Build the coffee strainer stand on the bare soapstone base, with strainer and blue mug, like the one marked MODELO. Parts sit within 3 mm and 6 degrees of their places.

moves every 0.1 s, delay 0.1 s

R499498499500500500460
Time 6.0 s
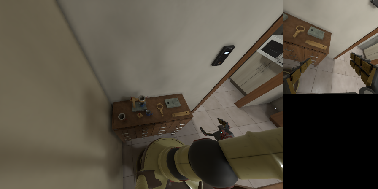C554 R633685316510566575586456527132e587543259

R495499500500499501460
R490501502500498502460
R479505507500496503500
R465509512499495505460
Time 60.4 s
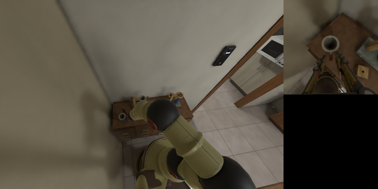C554 R458727343466591525559500581034e516575285

hold
hold
R502498499
hold
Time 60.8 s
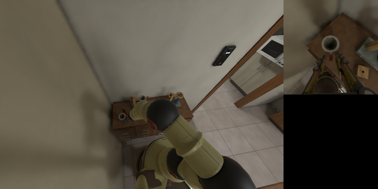C554 R458727343466591525559500581034e516575285

hold
hold
R501499500500500500472
hold
hold
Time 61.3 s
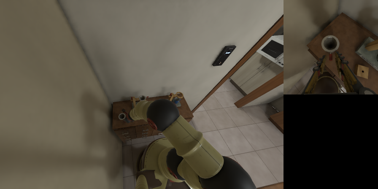C554 R458727343466591525559500581034e516575285

hold
hold
hold
hold
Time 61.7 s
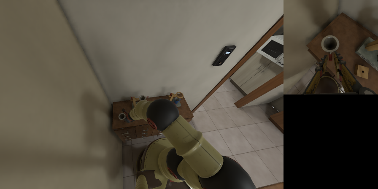C554 R458727343466591525559500581020e516575285

hold
hold
hold
R501497499
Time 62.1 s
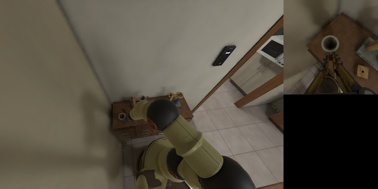C554 R458727343466591525559500581011e516575285

R501490499
R501482499
R501473499
R501466499
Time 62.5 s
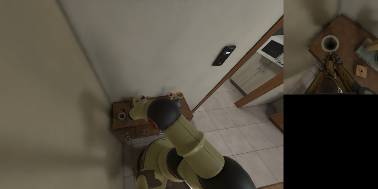C554 R458724343466591525559500581010e517571285

R502462500500499500500
R506461501500497500500
R519460506499494500500
R533460512499490500500
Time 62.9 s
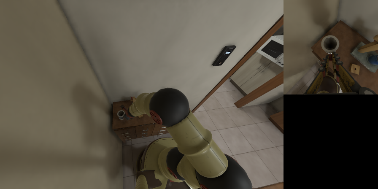C554 R459708343465590525558499582010e518557284

R547465517500488500500e527474504
R555470520500487500500
R559475521500487500500
R560478522500488500500
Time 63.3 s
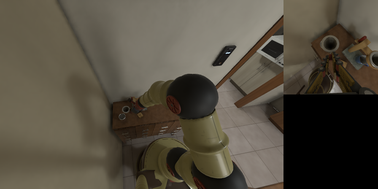C554 R477693350461590519543500590010e529545284

R560481523500488500500
R560483523500488499500
R561485523500489499500
R562486523500490499500
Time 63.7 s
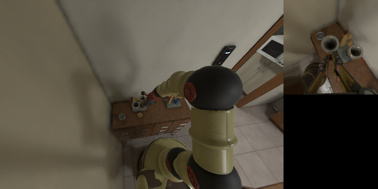C554 R501685360457590512526500597010e539542287

R563486523500490500500
R563487523500490500500
R563489523501490500500
R563490523501490499500
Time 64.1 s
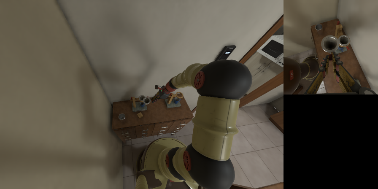C554 R527680370456589505511500599010e549543294

R563491524500491499500
R562491524500491499500
R562492524500492500500
R562494523500493500500
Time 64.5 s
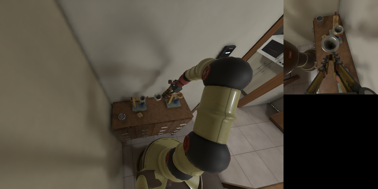C554 R554676381455589499497499600010e560548304

R562495523500494500500
R562496524501494499500
R562498524501496499500
R561500524
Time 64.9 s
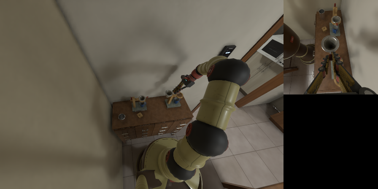C554 R580674391455589495487499599010e573557314

R559503524
R556508522
R545516519
R533521516
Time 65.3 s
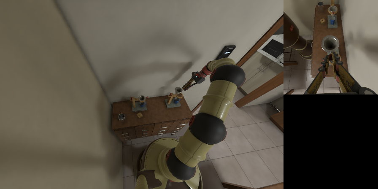C554 R605676402455589494486499599010e587571323

R520520511
R511514506
R504506502
hold
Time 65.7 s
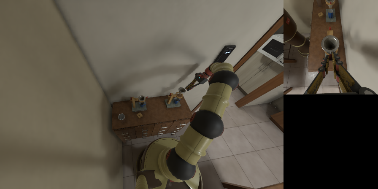C554 R615684407456589494486499599010e593582329

hold
R499499499500499500500
R499499499
R499502499
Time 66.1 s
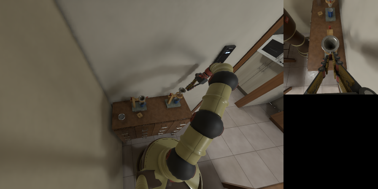C554 R616685408456590494485499599010e594583330

R498507499
R498516498
R498523498500501499500
R498527498
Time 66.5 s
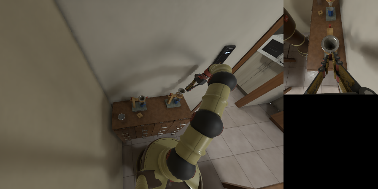C554 R616689408456590494485499599010e595585330

R498526498
R498521498
R499515498
R499507499
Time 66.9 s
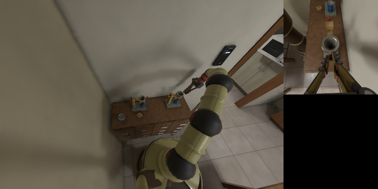C554 R616701407456590494486500599010e596590332

hold
hold
R499498498
hold
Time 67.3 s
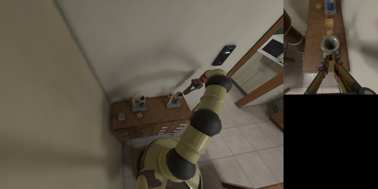C554 R616703408457590494486499599010e596591333

hold
hold
R498498498
R497498498
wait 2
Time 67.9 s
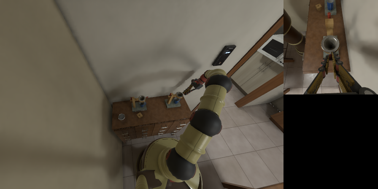C554 R615703407457590494486499599010e596591333

hold
R499499499
R499501499500500501515
hold
hold
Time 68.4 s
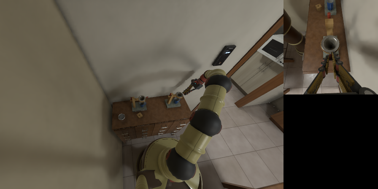C554 R615704408456590494486499599010e596592333

hold
R498498498
hold
hold
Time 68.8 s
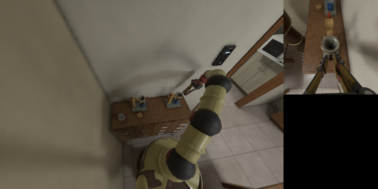C554 R615704408456589494486499599021e596592333

hold
hold
hold
R503490499
R507482500
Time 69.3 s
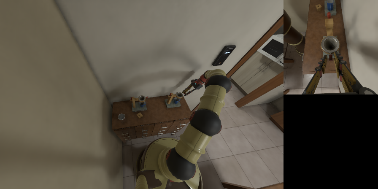C554 R615704407456589494486500599025e596592333

R511470500
R512463500
R511457500
R508458500
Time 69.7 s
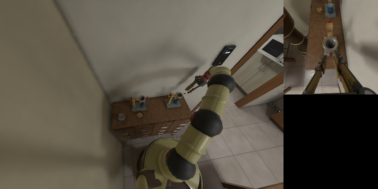C554 R620691408456590494486499599025e597589331

R505466500
R503476499
R501488499
R499495499500500500500
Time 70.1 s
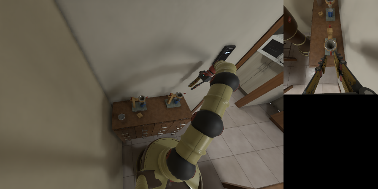C554 R623678409456590494486499599025e597584330

hold
hold
hold
R499498498
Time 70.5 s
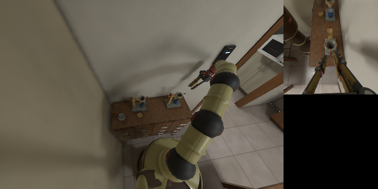C554 R623678409456590494486499599025e597584329

hold
hold
hold
hold
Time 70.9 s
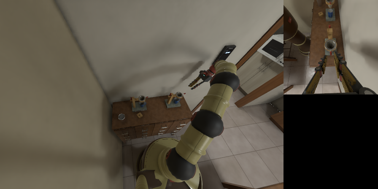C554 R623678409456590494486499599025e597584329

hold
hold
hold
hold
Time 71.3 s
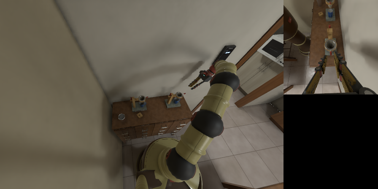C554 R623678409456590494486499599025e597584329

done
